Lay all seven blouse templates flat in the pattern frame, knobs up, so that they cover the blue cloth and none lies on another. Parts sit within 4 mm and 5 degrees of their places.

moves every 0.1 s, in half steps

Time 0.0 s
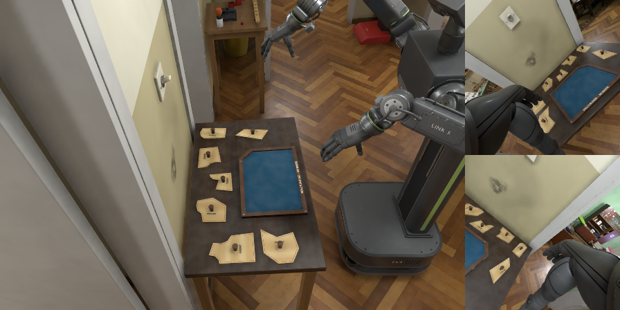C547 R529672522500600500400500504081t513490603i518589604m503590605r489590602l476588586e603629579 L564685417500600500600500496081t513510603i518411604m503410605r489410602l476412586e649653373

R502498501 L502498501
B501503500
B504510500
B509519500
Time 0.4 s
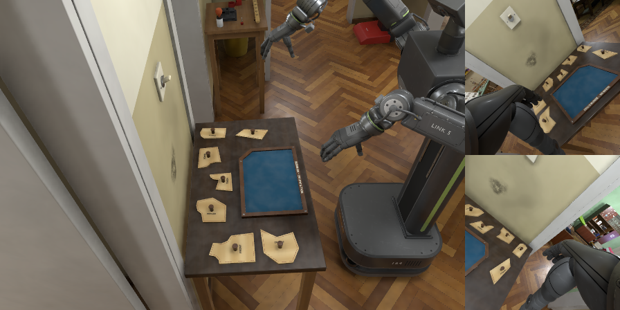C547 R528671521500600500400500504081t513490603i518589604m503590605r489590602l476588586e603629577 L564685415500600500600500496081t513510603i518411604m503410605r489410602l476412586e649653371

B514529500
B518539499
B522547499
B525553499
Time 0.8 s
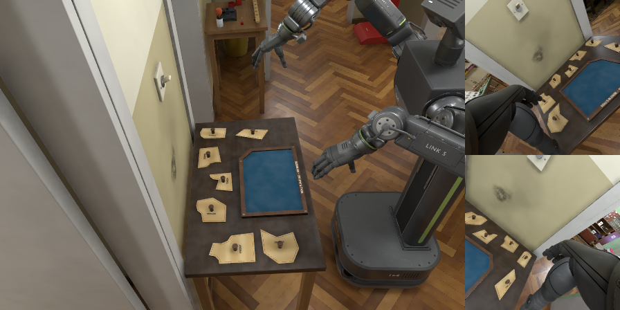C547 R519672504500600500400500504081t513490603i518589604m503590605r489590602l476588586e595629563 L555685398500600500600500496081t513510603i518411604m503410605r489410602l476412586e641652357

B527558500
B528562500
B529564500
B529564499
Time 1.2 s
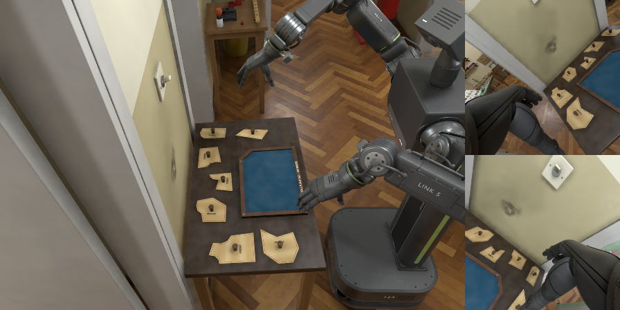C547 R507672478500600500400500504081t513490603i518589604m503590605r489590602l476588586e583629538 L542685373500600500600500496081t513510603i518411604m503410605r489410602l476412586e628653332

B529563499
B528560499
B525555499
R503500505 B522549500
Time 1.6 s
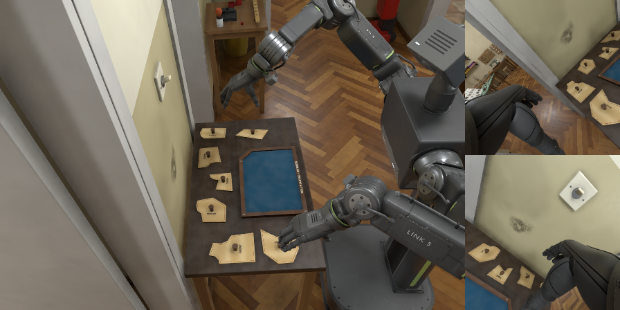C547 R494672455500600500400500504081t513490603i518589604m503590605r489590602l476588586e571629514 L529686349500600500600500496081t513510603i518411604m503410605r489410602l476412586e616652308

B519542500
B516533500
B511524499
B507514500
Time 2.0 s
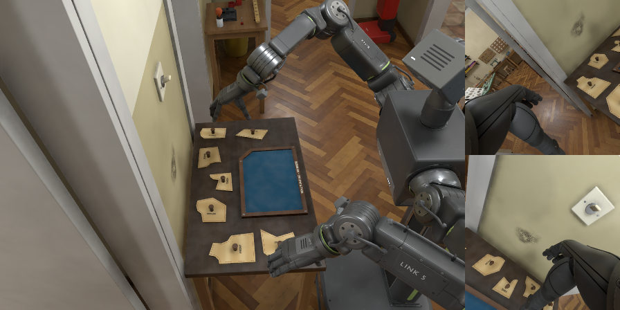C547 R488672442500600500400500504081t513490603i518589604m503590605r489590602l476588586e563629500 L523686337500600500600500496081t513510603i518411604m503410605r489410602l476412586e608652294

hold
hold
hold
hold
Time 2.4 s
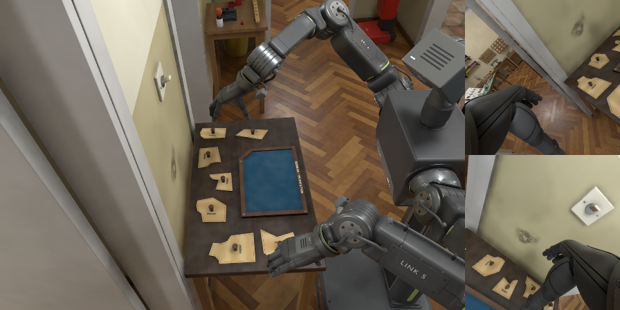C547 R488672443500600500400500504081t513490603i518589604m503590605r489590602l476588586e563629499 L523685337500600500600500496081t513510603i518411604m503410605r489410602l476412586e607652292

hold
hold
hold
hold
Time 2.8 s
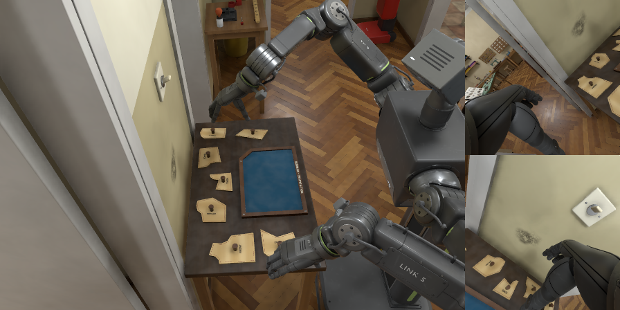C547 R488672442500600500400500504081t513490603i518589604m503590605r489590602l476588586e562629498 L523685336500600500600500496081t513510603i518411604m503410605r489410602l476412586e607653292

hold
R502492501e498494499 L502492501e498492500
R502480500e498482499 L502480500e498480500
R502462501e498464499 L502462501e498462500
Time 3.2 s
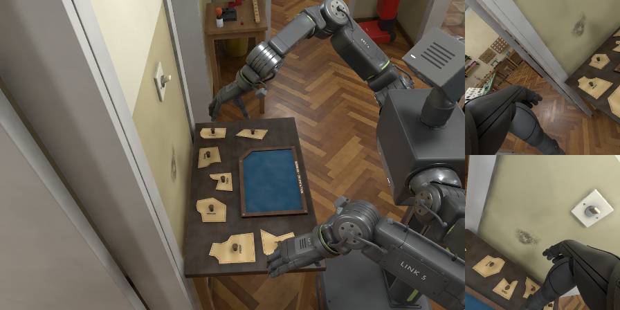C547 R488670442500600500400500504081t513490603i518589604m503590605r489590602l476588586e562628498 L523684336500600500600500496081t513510603i518411604m503410605r489410602l476412586e607651292

R503446503e500452498 L502444501e499448502
R503434503e500446498 L503434503e499440504
R503438503e499448496 L503438503e499442502
R502442501e500450498 L502444501e499444502
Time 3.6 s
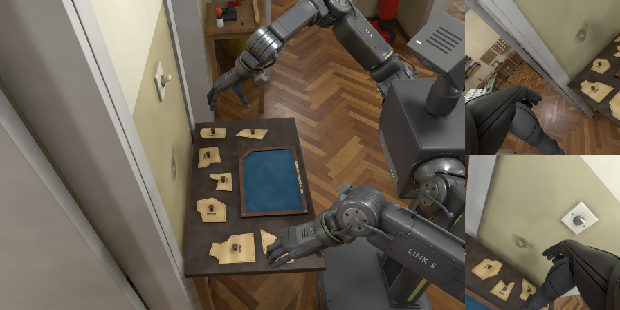C547 R488659442500600500400500504081t513490603i518589604m503590605r489590602l476588586e563619498 L523673337500600500600500496081t513510603i518411604m503410605r489410602l476412586e607642293

R502450501e498452499 L502450501e500450500
R502452501e498452499 L502450501e500450500
R503452503e498452499 L504450501e498450500
R503454503e498452500 L504452501e498450500
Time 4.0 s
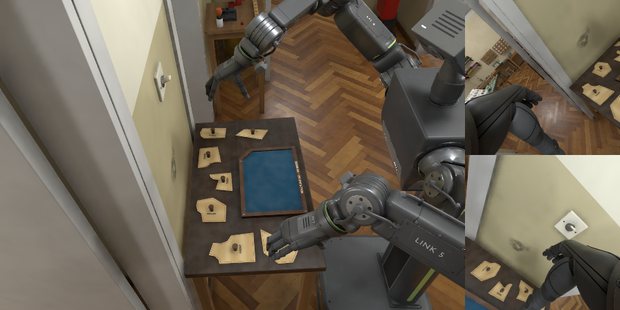C547 R488651442500600500400500504081t513490603i518589604m503590605r489590602l476588586e563611498 L523664336500600500600500496081t513510603i518411604m503410605r489410602l476412586e608633293

R503462503e496454501 L502462501e497456497
R502478501 L503478503
hold
hold
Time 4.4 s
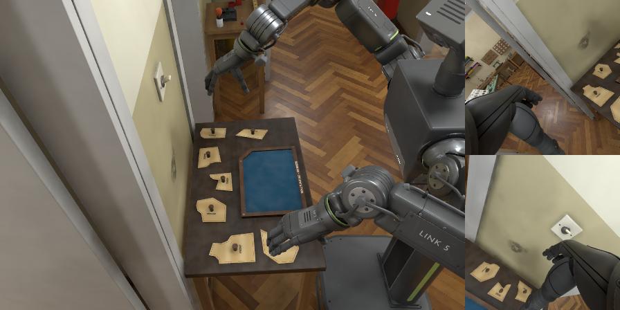C547 R488647442500600500400500504081t513490603i518589604m503590605r489590602l476588586e562605498 L523661336500600500600500496081t513510603i518411604m503410605r489410602l476412586e607628292

hold
hold
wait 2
Ri501500500r500493501l500499501
Rm501500500r500468497l501483506
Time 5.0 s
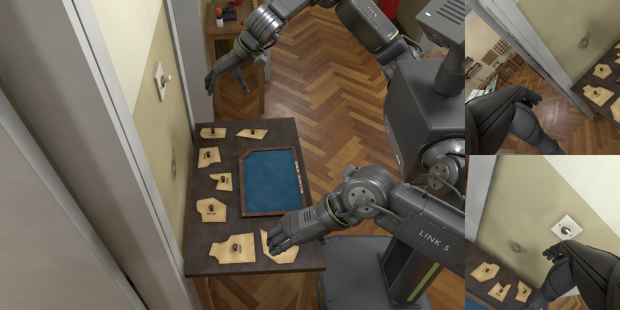C547 R488647442500600500400500504081t513490603i518589604m503590605r489588602l476588586e562605498 L523661336500600500600500496081t513510603i518411604m503410605r489410602l476412586e607628292

Ri502500500m502500500r501447475l505457499 L502498501
Rr502456458l506448476
Rr501479463l504467460
Rr500498480l501490468
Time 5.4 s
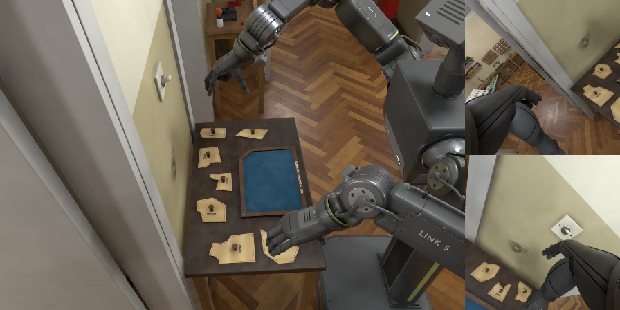C547 R488647442500600500400500504081t513490603i520589604m505590605r491533565l482532565e562605498 L523661336500600500600500496081t513510603i518411604m503410605r489410602l476412586e607628292

Rr500500492
Rr501500496
R504500499498500499500r501500498l500500498
R507508486489502497500
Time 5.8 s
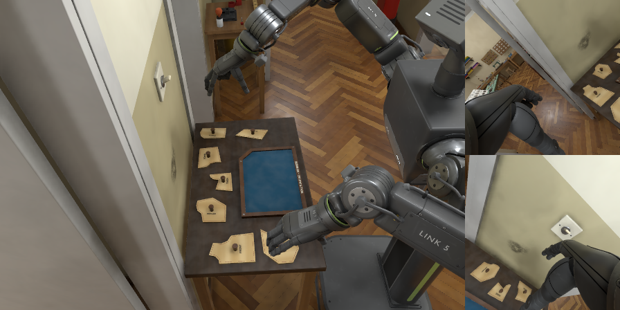C547 R488647442500600500400500504081t513489603i520589604m505590605r492534556l482533551e562605498 L523661336500600500600500496081t513510603i518411604m503410605r489410602l476412586e607628292

R513524460472506488500r500500499e488510495
R521542427453510479500e479516491
R533554393431518463500e470526487
R545558363411530448500e461538485
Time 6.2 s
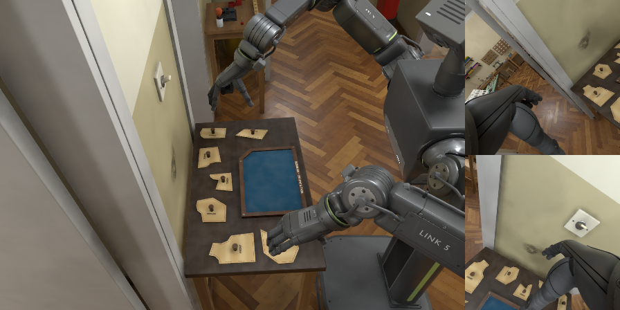C547 R491653430511597476401513508081t513489603i520589604m505590605r492534556l482533550e559607497 L523661336500600500600500496081t513510603i518411604m503410605r489410602l476412586e607628292

R553554341392546430500e454548482
R554540328381562410500e450560479
R549522329375580387500e447570478
R531508342373594362500e446580474
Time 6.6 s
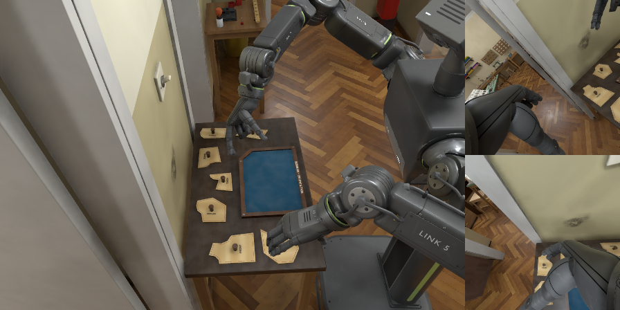C547 R500660399529548417425565512081t513489603i520589604m505590605r492534556l482533550e551616493 L523661336500600500600500496081t513510603i518411604m503410605r489410602l476412586e607628292

R506504367378608339500e448588474
R477518397385616318500e452596473
R454548429395622301500
R447592460407624292500
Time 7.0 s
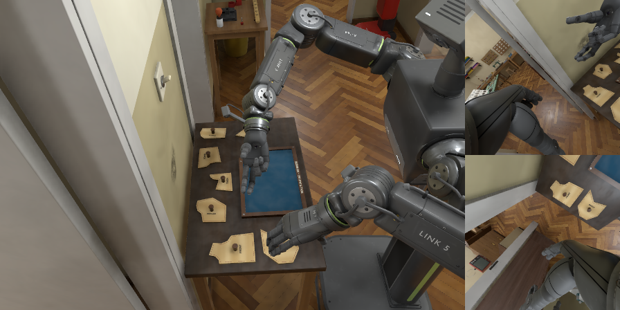C547 R496660378470476408516594470081t513489603i520589604m505590605r492534556l482533550e543631488 L523661336500600500600500496081t513510603i518411604m503410605r489410602l476412586e607628292

R457638484421624287500
R484676502435622287500
R521698511448618297500
R560702516463612309500
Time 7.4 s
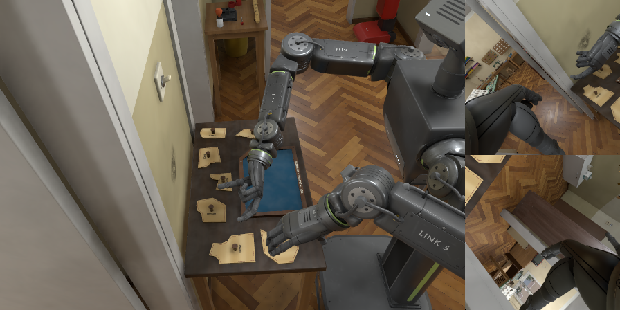C547 R489689378414531460546515412081t513489603i520589604m505590605r492534556l482533550e538649483 L523661336500600500600500496081t513510603i518411604m503410605r489410602l476412586e607628292

R593688518476602329500e497588472
R613662517489590348500e500568473
R619628514499578372500e502554477
R608598512506562398500e503546479
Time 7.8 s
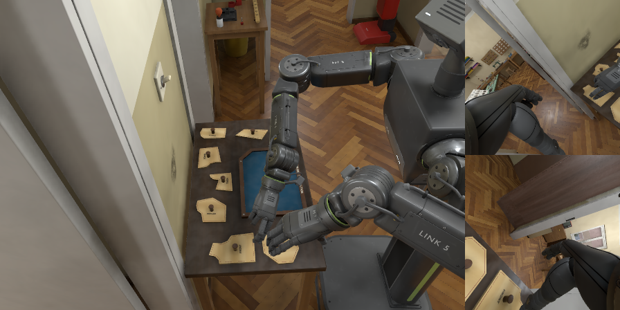C547 R508721381465593492486487402081t513489603i520589604m505590605r492534556l482533550e538663479 L523661336500600500600500496081t513510603i518411604m503410605r489410602l476412586e607628292

R587564509506546424500
R562538507506528451500
R534516504
R513504503502504491500
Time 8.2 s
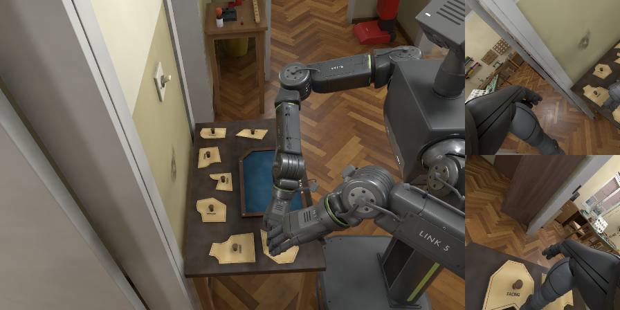C547 R521730383499600500462500407081t513489603i520589604m505590605r492534556l482533550e539668477 L523661336500600500600500496081t513510603i518411604m503410605r489410602l476412586e607628292

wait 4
R503498503
hold
R503498503
hold
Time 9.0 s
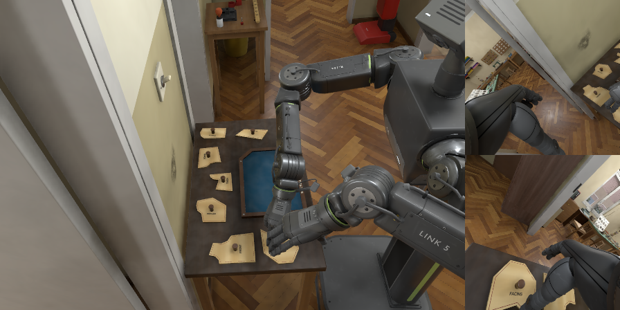C547 R521730383500600500462500407081t513489603i520589604m505590605r492534556l482533550e539668477 L523661336500600500600500496081t513510603i518411604m503410605r489410602l476412586e607628292

hold
R503504503t500504501i500493501m500496500
R503510503500498500500t500510501i500487501m500490500
R503518503500494500500t500511501i500487500m500488500
R500522502500490502500t500513500i500489500m500488500
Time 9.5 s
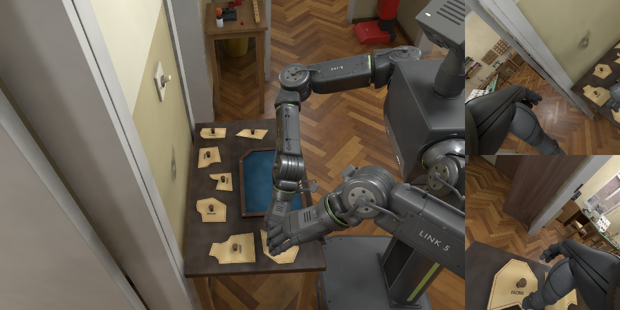C547 R521732383500600500464500407064t513500605i520575605m505579605r492534556l482533550e539669477 L523661336500600500600500496081t513510603i518411604m503410605r489410602l476412586e607628292

R502526501499488502500t500512500i500495500m500488500
R502528501498488500500t500505500i500495500m500495500
R502528501500488500500t500505500i500496500m500495500
R500528502500488500500t500505500
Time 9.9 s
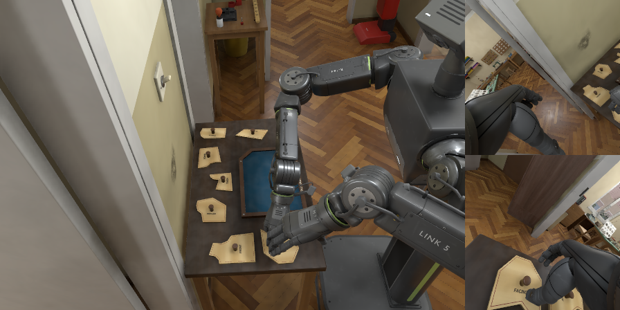C547 R521737383500600500471500404047t513509605i520568605m505570605r492534556l482533550e539672476 L523661336500600500600500496081t513510603i518411604m503410605r489410602l476412586e607628292

R503528503500488500500t501519497i499492499m500491498r500500498l501500498
R503526503500488500500t500502500i500498500m500498500r499500500l501500500
R503522503500490500500t500496500i500502500m500501500r500500501
R502516501m500503501r500500501l500500501
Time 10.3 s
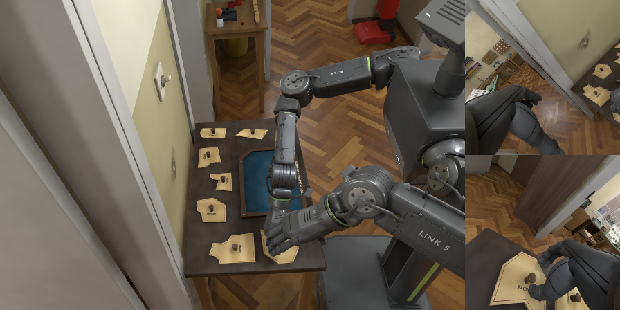C547 R521742383500600500477500403040t513514604i520567605m505567605r492534556l482533550e540674475 L523661336500600500600500496081t513510603i518411604m503410605r489410602l476412586e607628292

R502510501
hold
hold
hold
R502506501500498500500t500503500i500497500m500497500
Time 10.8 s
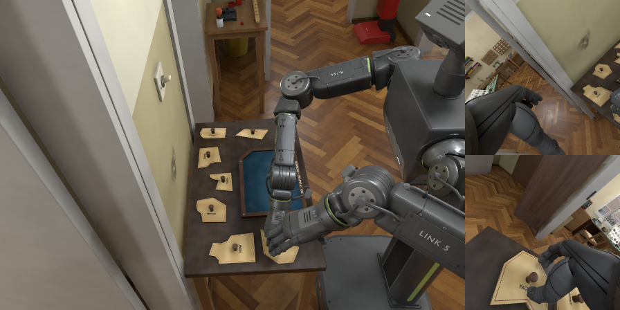C547 R521743383500600500478500402043t513512604i520568605m505567605r492534556l482533550e540675475 L523661336500600500600500496081t513510603i518411604m503410605r489410602l476412586e607628292

R502514501t500506500i500495500m500495500
R502524500m500495500e504512491
R502528500t500504500i500495500m500495500e503512489
R502526501t500504500i500495500m500495500e504512491
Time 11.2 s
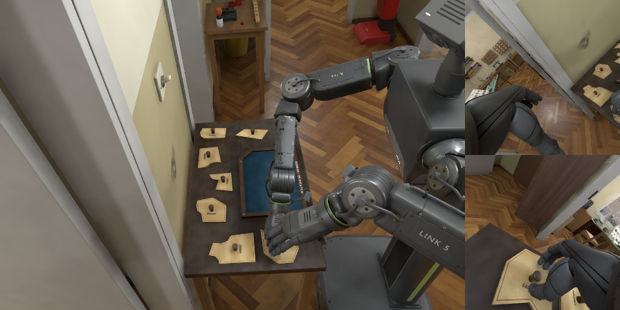C547 R521747383500600500479500402032t513517604i520562605m505562605r492534556l482533550e541676474 L523661336500600500600500496081t513510603i518411604m503410605r489410602l476412586e607628292

R502520501i500496500m500495500e503510495
Rt500503500i500496500m500495500e501504498
R502504501t499503500i500496500m500495500
Rt499504500i500496500m500495500
